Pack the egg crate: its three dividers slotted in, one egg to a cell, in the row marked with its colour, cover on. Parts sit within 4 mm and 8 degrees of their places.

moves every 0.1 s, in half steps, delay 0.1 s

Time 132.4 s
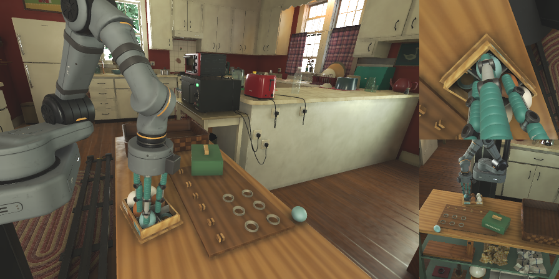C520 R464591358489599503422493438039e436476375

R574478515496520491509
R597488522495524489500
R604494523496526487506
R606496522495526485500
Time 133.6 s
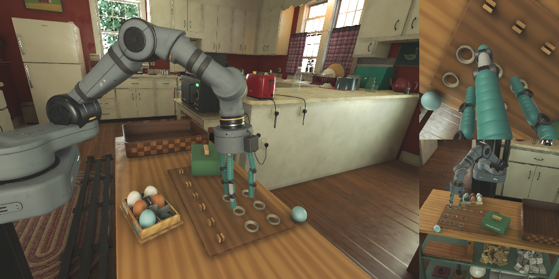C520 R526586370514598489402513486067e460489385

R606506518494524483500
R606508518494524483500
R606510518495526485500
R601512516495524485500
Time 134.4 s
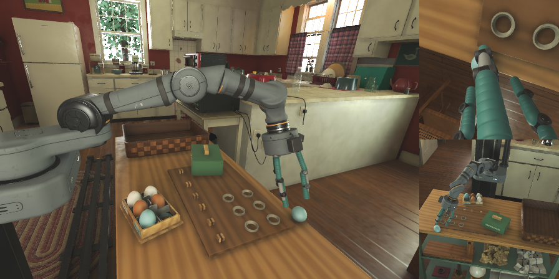C520 R566590376526593474407531517067e487514390

hold
hold
hold
hold
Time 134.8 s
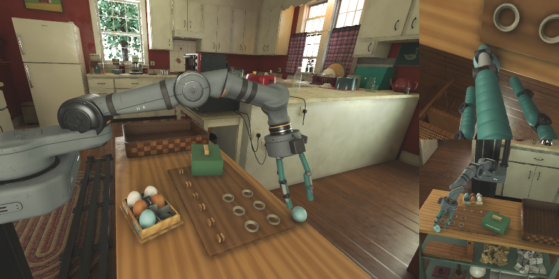C520 R568591377527592473407533519067e489517390

hold
hold
R505514496502500499494
R509528491502502499490
R509532487
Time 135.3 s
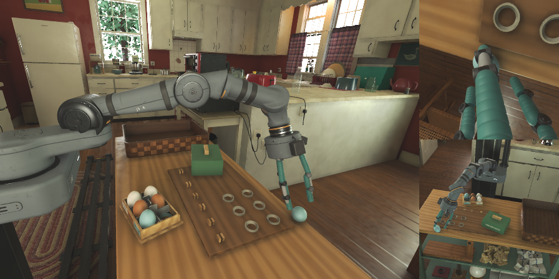C520 R568593376527593474407533519065e489517390

R506528490500500500490
R505524493
R505522493
R505516496
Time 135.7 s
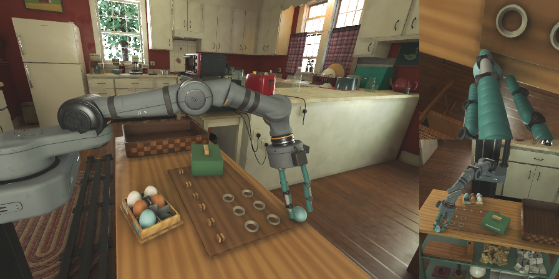C520 R570599374527593474408533520053e491522389

R504508498
hold
hold
R500500500500500500492
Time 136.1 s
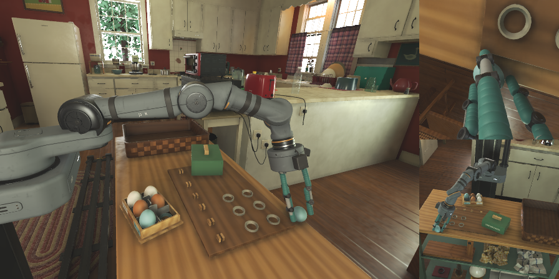C520 R571601373527593474408533520053e492523388

hold
hold
hold
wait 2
R493484503505498502500
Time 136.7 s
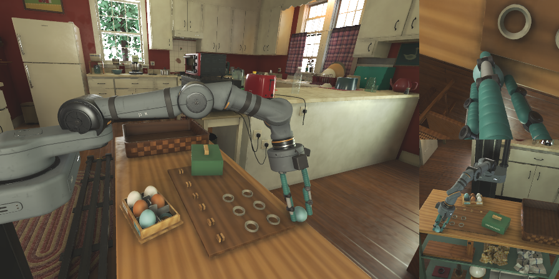C520 R571601373527593474408533520046e492523388

R483470506512494507500
R468468511519490513500
R451476514527488518500
R445482520530486521500
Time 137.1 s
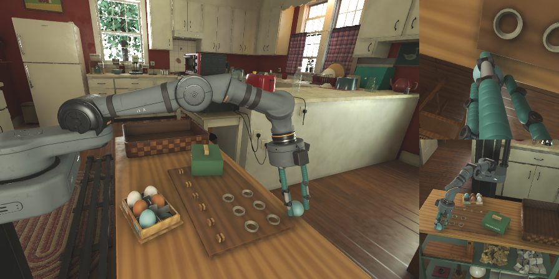C520 R567596375524596483405527518046e491517385

R441486520532486520500e491470462
R441490520532486520500
R439490520531486523500
R439490520531484523500
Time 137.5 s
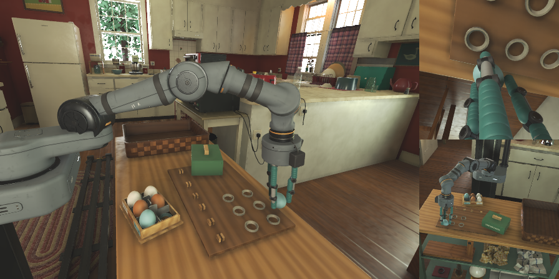C520 R554593379510599506401509512046e489510378

R441492520532484520500
R439494520532486520500
R438494519531486523500
R438496519531486523500
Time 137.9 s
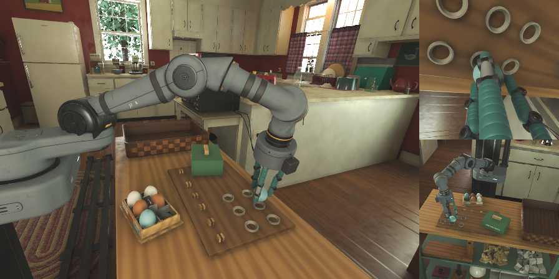C520 R542591384494596529400493501046e489507370

R438498519531486523500
R439500520532486520500
R441504520530484521500
R451510514527486518500
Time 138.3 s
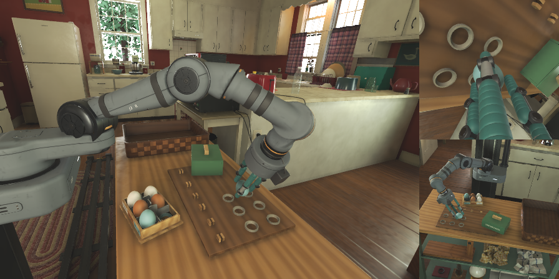C520 R530591387478586546403480489046e492509363

R464514508520490515500
R480510505513496509497
hold
R500500500
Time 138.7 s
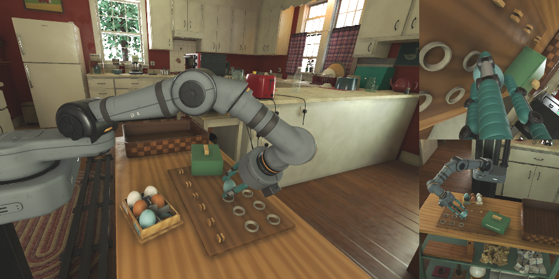C520 R520593390463573558407472477046e495514358

hold
hold
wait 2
R500510500502496499500
R498518501503494496500
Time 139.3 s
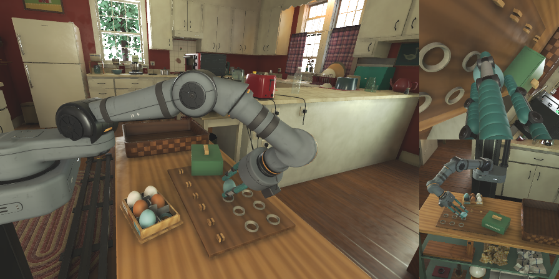C520 R520593390463573558407472477046e495515358

R498520501
R498514501502500499500
R498510501
R500508500
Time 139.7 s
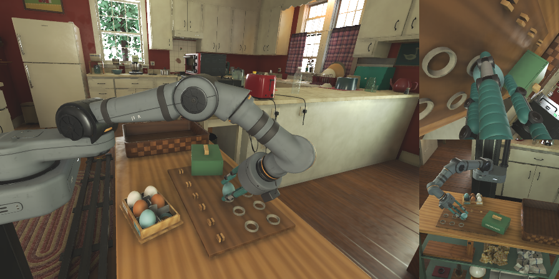C520 R520597391463572558407473474046e496517358

hold
R500500500500500500510
hold
hold
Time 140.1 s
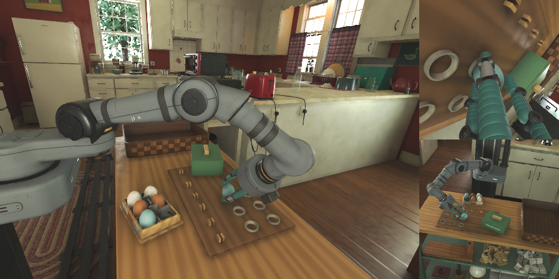C520 R520598391463572559407473474046e496518358

hold
hold
hold
R505490491495500498508
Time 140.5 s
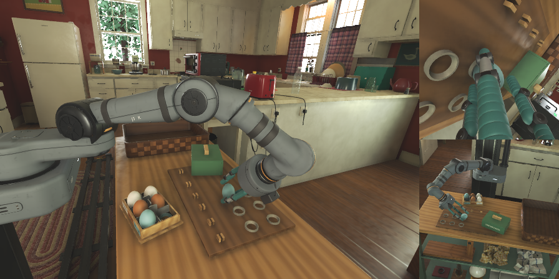C520 R520598391463572559407473474056e496518358

R511482486489500496507
R509480491480502494500
R505484502470504492500
R503488510464504490500
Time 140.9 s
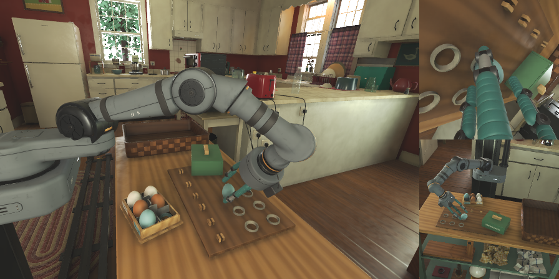C520 R522594389466579551406474478063e495514360

R501492511462504490497
R500494513462504490500
R498494514462502490500
R498496514462502490500
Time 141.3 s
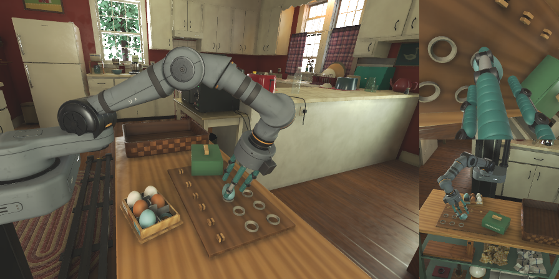C520 R522593391474592528404476488060e487504373

R498496514463504491497
R498496514463504491500e470494568
R498496514463504491500e470500568
R499496516462504490500
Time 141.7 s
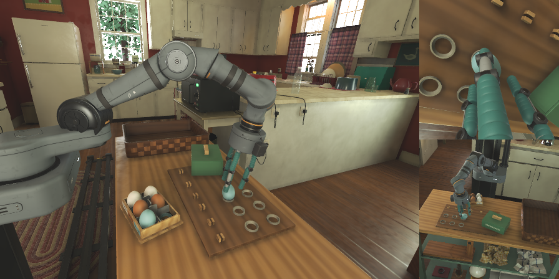C520 R522592394481598502402481497057e481500388

R498496514462502490497
R498498514463502491500
R496498515464504490500
R496498515464504489500
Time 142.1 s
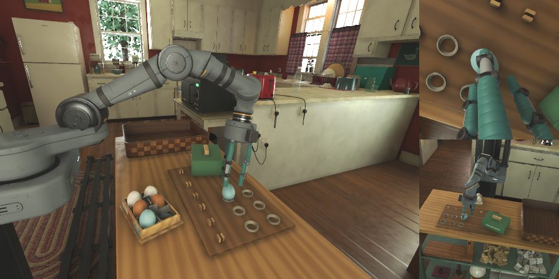C520 R522591397488596475401489504054e476501401

R496496515462504490500
R496496515462504490500
R496498515463504491500
R496500515463504491500
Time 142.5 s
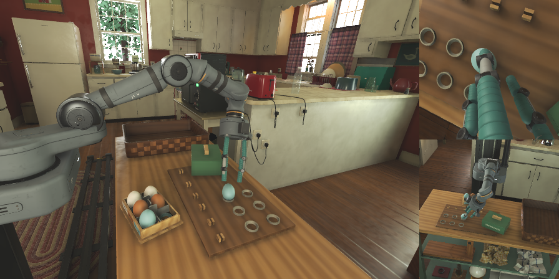C520 R521590401494586450400498509054e474506414

R495502513464504490500
R495506507464502490500
R497508499467502491500
R498506496480502496500
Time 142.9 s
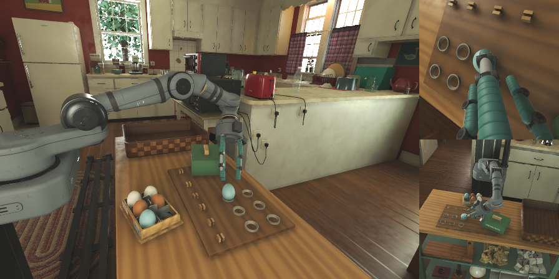C520 R520590403498570429401508510054e474518425

hold
R499500498500500500500
hold
hold
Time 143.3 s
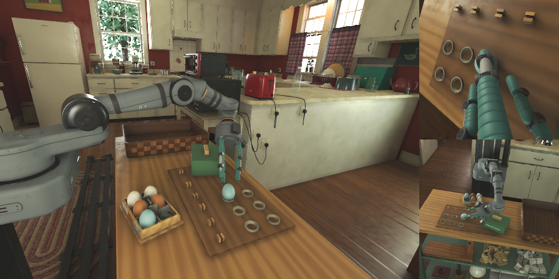C520 R520591403498566425401510511054e475524427

hold
R503508488501496497492
R502518477503494496486
R499520476
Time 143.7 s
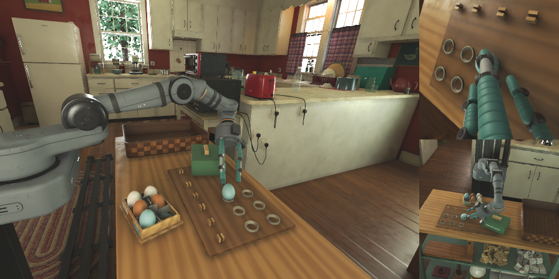C520 R520591402500566425401511510054e474522427

R500516478
R502512486
R501506493
hold
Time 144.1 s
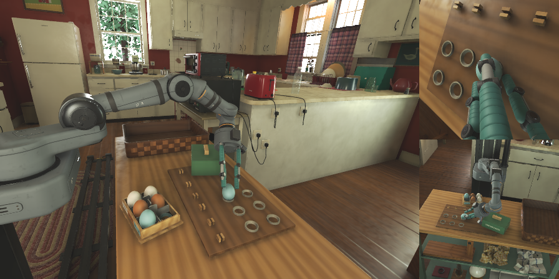C520 R520595397501567426401511508040e474520425

hold
hold
R500500500500500500492
hold
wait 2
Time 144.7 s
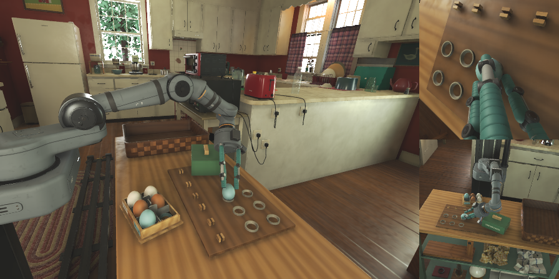C520 R520595397501567426401511508036e474520425

hold
R500500500500500500495
hold
hold
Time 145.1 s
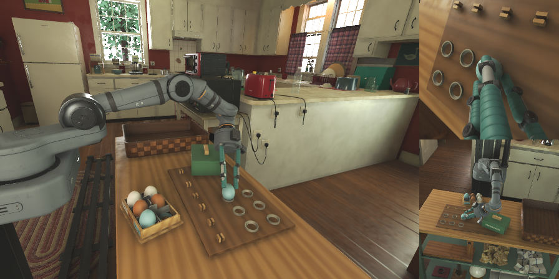C520 R520595397501567426401511508035e474520425

R494484496506500499500
R487468491512498501500
R466460476521498503500
R450462464531498505500
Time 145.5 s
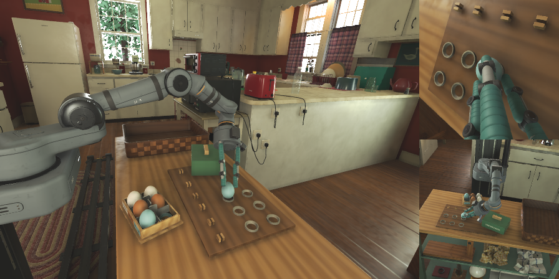C520 R519592396502570429401511508035e471514423

R437466457538498506500
R434470454538498506500
R434474454537498507500
R435476456537498507500
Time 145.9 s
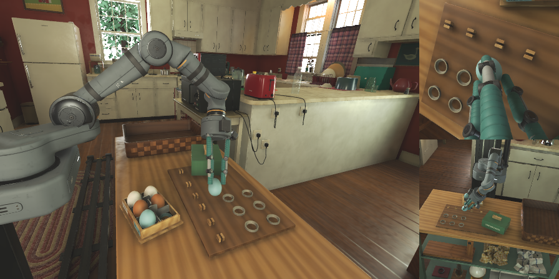C520 R507585387501586450400506508035e458490410

R434478454537498507500
R433480452537498509500
R433482452537498509500
R435484453537498507500
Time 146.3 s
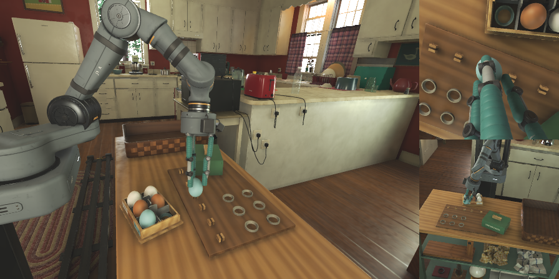C520 R492580378499597476400500506035e445475394

R435486453537496507500
R437490457535496508500
R450500466529498506500
R467508478520498504500
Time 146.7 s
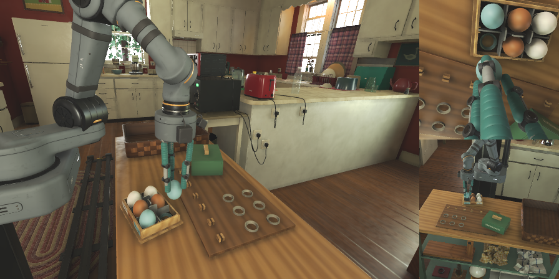C520 R478578368495600503400495503035e436469381

R484508490510498502500
hold
R500500500
hold
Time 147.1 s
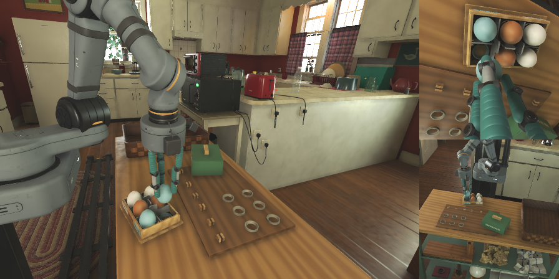C520 R473579365494599512400494502035e437468377

hold
R499522498501500502500
R501542497502502504500e528522489
R501548497e529522486
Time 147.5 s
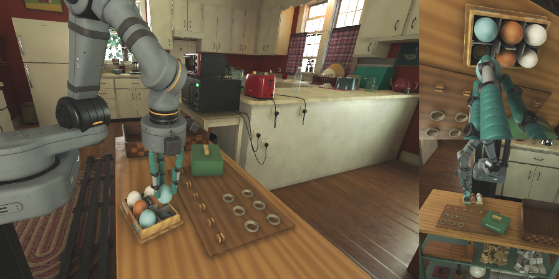C520 R473579365494599512400494501035e438469376

R500540500e525516488
R502536499e522514490
R502532499e522516490
R500522500500500500500e514510493
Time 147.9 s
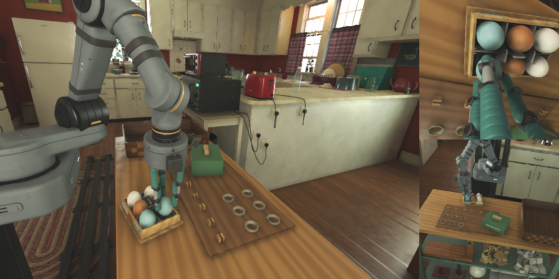C520 R473589365492599513400492502035e444473373

R500510500e507504497
Re502502499
R500500500500500500510
R500500500500500500504
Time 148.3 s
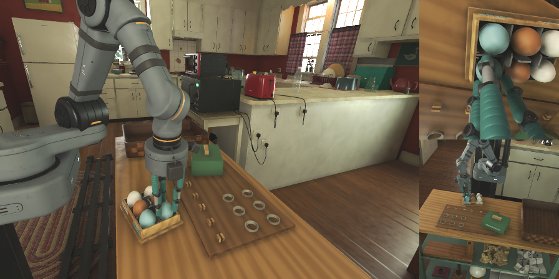C520 R474593365492599513400492502035e446475372

hold
hold
hold
hold
R500482500
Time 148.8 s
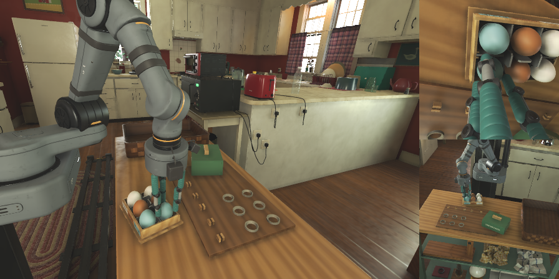C520 R474593365492599513400492502039e446475372

R502464508
R511460537497498499500
R519466566496496497503
R525472588496496497500
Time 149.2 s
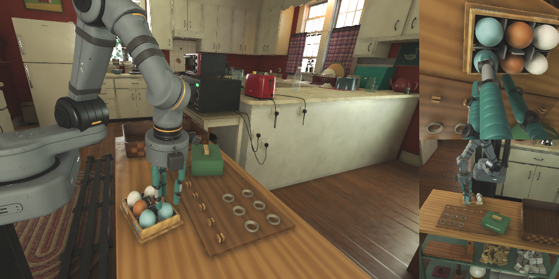C520 R475587368492599512400492502039e443472376

R525476594496496497504
R528478595496496497500
R528482595496496497500
R528484595498496496500
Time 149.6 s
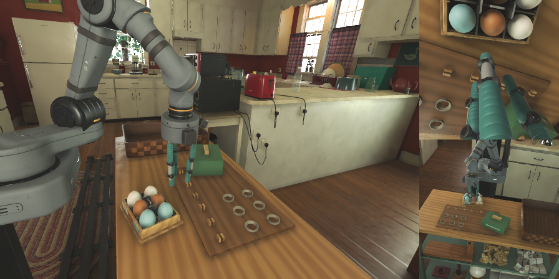C520 R480582387494599509400494499043e439471387

R527484598498496496503
R526486596498496496500
R527488598498496496500
R527488598498496496500
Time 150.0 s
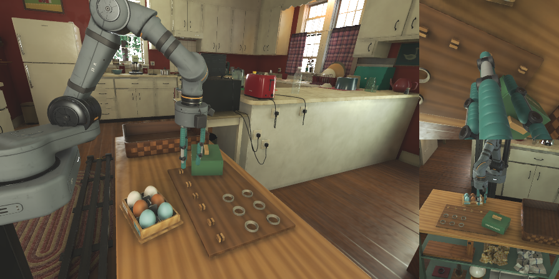C520 R486578408496600505400496496046e440473397

R528490595498496496500
R528492595498496496500
R528494595498496496500
R526498592498498496500
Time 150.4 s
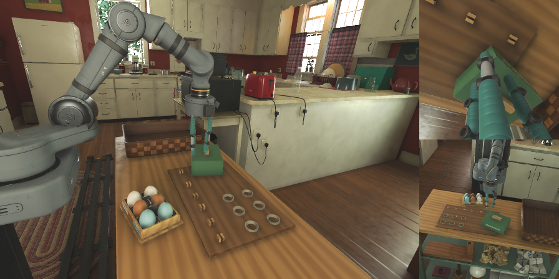C520 R493576429498600503400498493046e444478408

R525502584498498496500
R520506564498498496500
R513510540499498498500
R507508519
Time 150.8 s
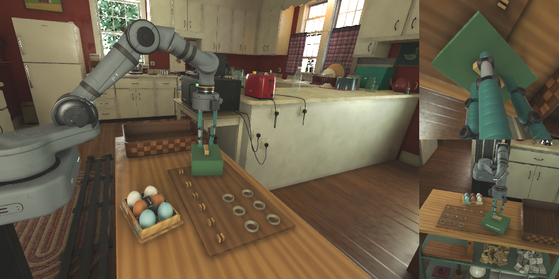C520 R498576447499600500400499492046e449485418

hold
hold
hold
hold
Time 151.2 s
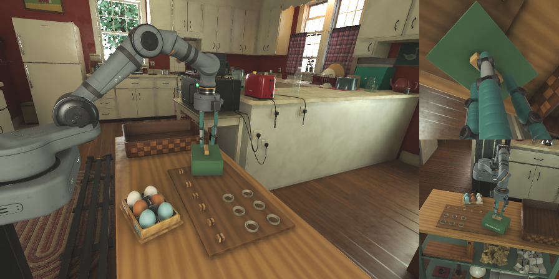C520 R499577449500600500400500491046e451487420

R500516500
R501532502500500500497
R502534504
R501528502
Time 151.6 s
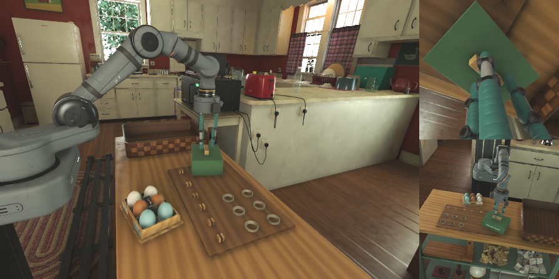C520 R499580449500600500400500491046e451488421

R500518500500500500500
R500510500
hold
hold
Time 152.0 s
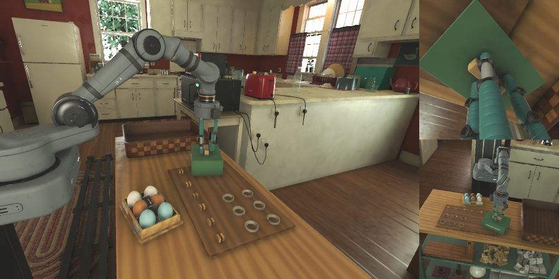C520 R499585450500600500400500491043e452490421

R500500500500500500479
hold
hold
hold
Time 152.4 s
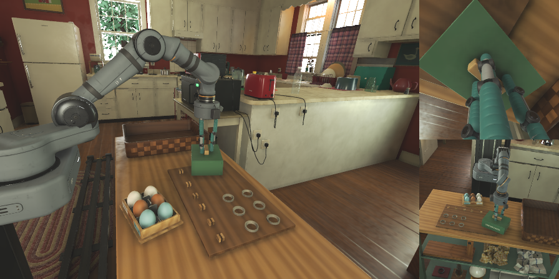C520 R499585450500600500400499491036e452490422

hold
hold
hold
R500500500500500500490
hold
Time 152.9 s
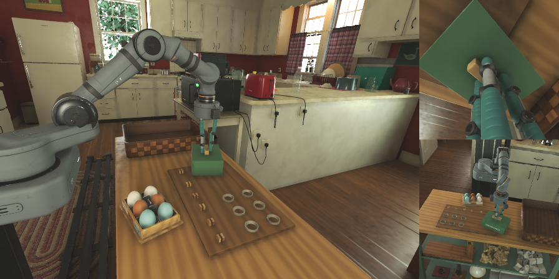C520 R499585450500600500400500491028e452490422

hold
hold
hold
R496482491500498500500
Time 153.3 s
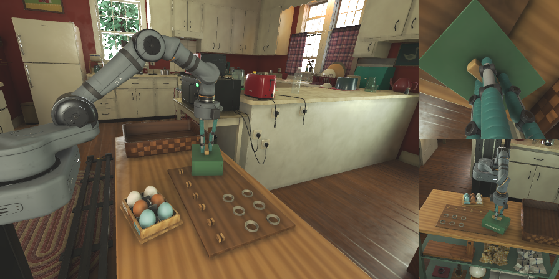C520 R499585450500600500400500491028e452490422

R489464477500494500500
R475458448500488500500
R459462420500484500500
R452468405498480501500
